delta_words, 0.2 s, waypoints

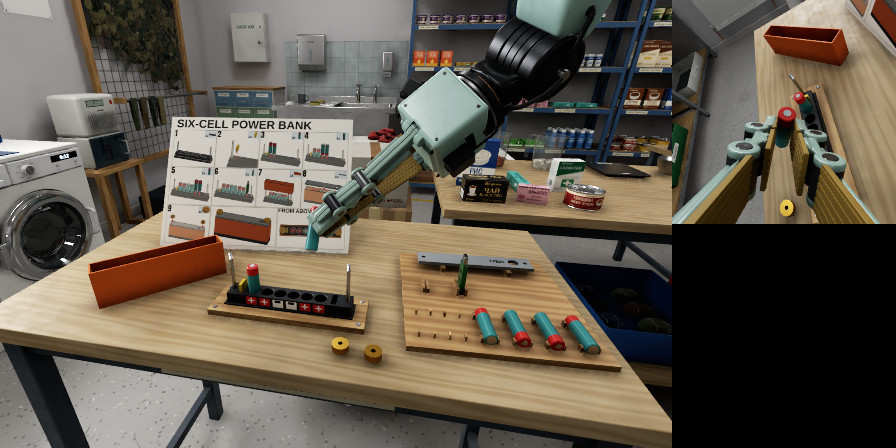R -9 195 471, -77 63 -9, 36 54 76, 16. Base. Camera 363, 0 40 92, 100 -1 0

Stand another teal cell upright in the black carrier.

R left 23 down 5 away 3 tipaway 9 ccw 2 close 16 B500500500
